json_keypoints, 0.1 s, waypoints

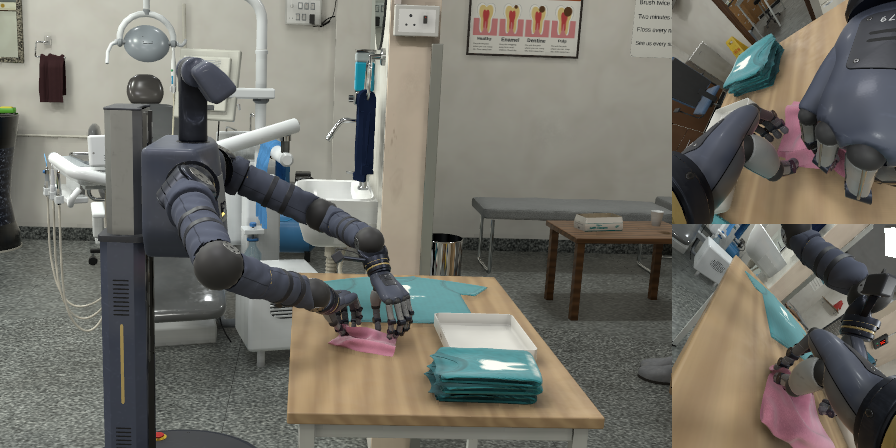R 431 -139 25, 31 36 -88, 23 87 44, 0, tips 15 34 124, 21 48 125, 9 51 126, -13 47 122, -28 49 109. L 532 -161 28, 1 -3 -100, -49 87 -3, 43, tips 15 -18 124, 21 -76 125, 4 -76 125, -13 -76 122, -28 -78 109. Base. Camera 378 -2135 705, 1 98 -21, 100 -1 3
{"right": {"points": [394.1, -181.9, 130.6, 428.9, -147.4, 20.6, 433.5, -129.7, 29.4], "thumb": [14.6, 34.0, 124.3], "index": [21.4, 47.8, 124.8], "middle": [8.7, 50.9, 125.9], "ring": [-13.0, 47.1, 121.9], "little": [-27.9, 49.0, 109.2]}, "left": {"points": [530.2, -158.1, 148.4, 516.3, -134.0, 27.4, 547.0, -188.9, 29.4], "thumb": [15.2, -17.9, 124.2], "index": [20.9, -76.2, 125.1], "middle": [3.7, -75.7, 125.2], "ring": [-12.6, -76.3, 121.6], "little": [-27.9, -78.3, 108.9]}, "base": [0.0, 0.0, 0.000]}

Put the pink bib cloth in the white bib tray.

{"right": {"points": [395.9, -181.6, 131.3, 429.0, -146.9, 20.9, 433.5, -129.5, 29.5], "thumb": [19.4, 71.0, 106.4], "index": [18.3, 27.8, 114.8], "middle": [5.1, 39.9, 119.5], "ring": [-12.9, 46.7, 121.7], "little": [-27.7, 49.8, 109.1]}, "left": {"points": [530.5, -158.5, 138.4, 517.5, -135.0, 17.3, 547.6, -190.4, 19.8], "thumb": [15.3, -17.7, 124.3], "index": [20.8, -76.3, 125.1], "middle": [3.7, -75.8, 125.1], "ring": [-12.6, -76.4, 121.5], "little": [-27.8, -78.5, 108.9]}, "base": [0.0, 0.0, -0.001]}
